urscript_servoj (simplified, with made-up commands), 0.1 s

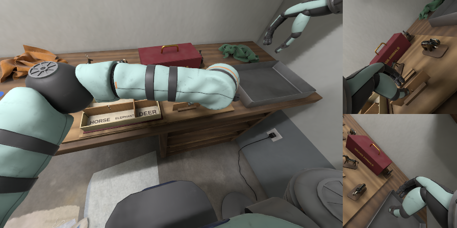R joints 76 116 -37 110 129 -86 51, 469 -410 246, 0 0 -100, 100 0 0, 32, tips 13 17 104, 18 62 105, 4 62 105. L joints 110 7 -72 90 96 -126 146, 451 -174 71, 7 0 -100, -100 -1 -7, 16, tips 13 -25 105, 17 -53 105, 4 -54 106. Torso joints 152. Base. Camera 199 -23 399, 52 -18 -84, -24 -97 6
right: servoj([1.3242, 2.0206, -0.6427, 1.9190, 2.2479, -1.5004, 0.8854])
right: rq_move(154)
right: set_thumb([0.013, 0.017, 0.104])
right: set_index([0.018, 0.062, 0.105])
right: set_middle([0.004, 0.062, 0.105])
left: servoj([1.9252, 0.1234, -1.2575, 1.5761, 1.6829, -2.1960, 2.5565])
left: rq_move(205)
left: set_thumb([0.013, -0.025, 0.105])
left: set_index([0.017, -0.053, 0.105])
left: set_middle([0.004, -0.054, 0.106])
set_torso([0.152])
set_base([0.000, 0.000, 0.0000])

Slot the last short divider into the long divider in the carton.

right: servoj([1.3219, 2.0204, -0.6459, 1.9210, 2.2444, -1.4952, 0.8843])
right: rq_move(153)
left: servoj([1.8783, 0.1071, -1.2599, 1.5714, 1.6374, -2.1958, 2.5513])
set_torso([0.154])
set_base([0.000, 0.000, 0.0001])
